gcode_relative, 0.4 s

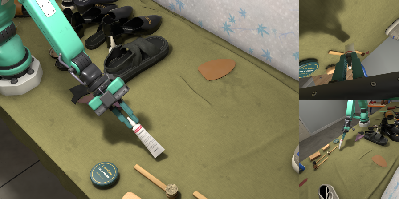R 523 99 101, 74 14 -65, 25 84 47, 13. Camera 1246 -366 1065, -56 42 -72, 67 74 -9

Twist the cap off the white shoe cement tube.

G91 G1 X-6.2 Y-0.8 Z-9.4 A34.5 B6.7 C-21.9 S0.1
